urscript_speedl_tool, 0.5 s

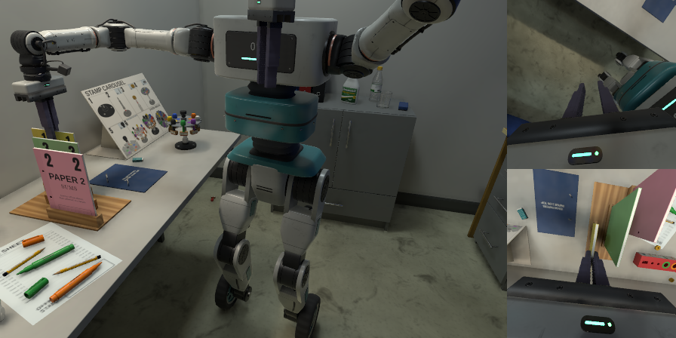R -587 350 900, 0 100 0, -25 0 -97, 5. L 32 138 721, -1 100 0, -38 0 93, 32. Base. Camera 1313, 1 44 90, 100 -2 0

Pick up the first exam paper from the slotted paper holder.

speedl(in_tool([0.001, 0.001, -0.023, 0.00, 0.00, 0.00]), a=5) # right
rq_move(255) # right
speedl(in_tool([0.000, 0.000, 0.000, 0.00, 0.00, 0.00]), a=5) # left
rq_move(192) # left
set_base([0.000, 0.000, 0.000])
